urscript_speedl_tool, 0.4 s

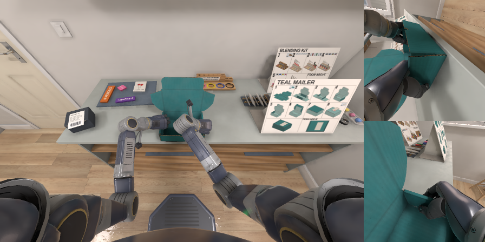R 118 577 424, -1 85 53, 100 2 0, 5, tips 17 36 124, 21 56 125, 4 57 126, -13 57 121, -28 58 109. L -115 581 435, 1 72 69, -100 0 1, 3, tips 15 -40 123, 19 -58 124, 4 -59 124, -13 -59 121, -28 -59 109. Base. Head 0 52. Camera 607, 0 79 62, 100 0 0

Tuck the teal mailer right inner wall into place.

speedl(in_tool([0.037, 0.001, -0.014, 0.01, -0.33, 0.00]), a=5) # right
rq_move(255) # right
set_thumb([0.000, 0.000, 0.000]) # right
set_index([0.000, 0.000, 0.000]) # right
set_middle([0.000, 0.000, 0.000]) # right
set_ring([0.000, 0.000, 0.000]) # right
set_little([0.000, 0.000, 0.000]) # right
speedl(in_tool([0.000, 0.000, 0.000, 0.00, 0.00, 0.00]), a=5) # left
rq_move(253) # left
set_thumb([0.000, 0.000, 0.000]) # left
set_index([0.000, 0.000, 0.000]) # left
set_middle([0.000, 0.000, 0.000]) # left
set_ring([0.000, 0.000, 0.000]) # left
set_little([0.000, 0.000, 0.000]) # left
set_base([0.000, 0.000, 0.000])
set_head([0.00, 0.00])
